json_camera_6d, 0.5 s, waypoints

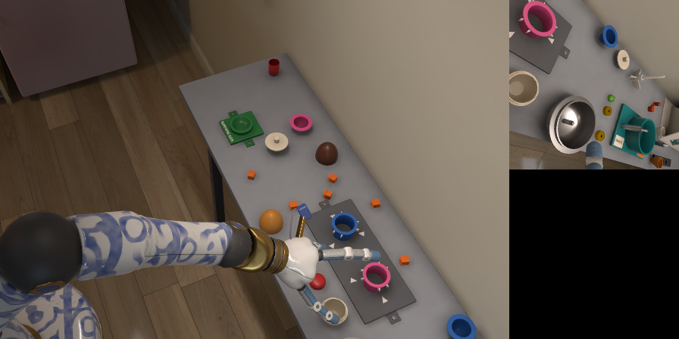R 160 192 1059, 80 28 53, 37 46 -81, 142, tips 0 -82 147, 71 41 147, -71 41 147. Base. Camera 1181, 0 -59 -81
{"arm": {"position": [0.160, 0.192, 1.059], "rotation": [0.471, -0.843, -0.261, 0.370, 0.457, -0.809], "gripper": 0.142, "thumb": [0.000, -0.082, 0.147], "index": [0.071, 0.041, 0.147], "middle": [-0.071, 0.041, 0.147]}, "base": [0.000, 0.000, 0.000]}

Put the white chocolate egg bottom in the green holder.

{"arm": {"position": [0.168, 0.199, 1.078], "rotation": [0.450, -0.863, -0.231, 0.428, 0.435, -0.793], "gripper": 0.142, "thumb": [0.000, -0.082, 0.147], "index": [0.071, 0.041, 0.147], "middle": [-0.071, 0.041, 0.147]}, "base": [0.000, 0.000, 0.000]}
